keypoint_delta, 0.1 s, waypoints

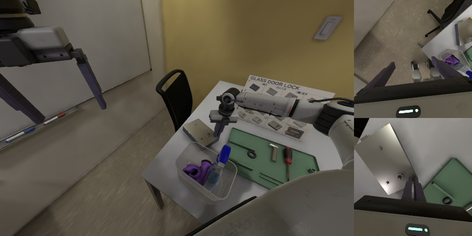R 231 539 438, -1 100 0, 100 1 -1, 7. L -265 190 233, 0 100 0, 92 0 39, 128. Base. Head -23 43. Camera 597, 0 68 73, 100 0 0

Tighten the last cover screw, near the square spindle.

R500500501516500515486500485 L500500500 B500500500 E503500
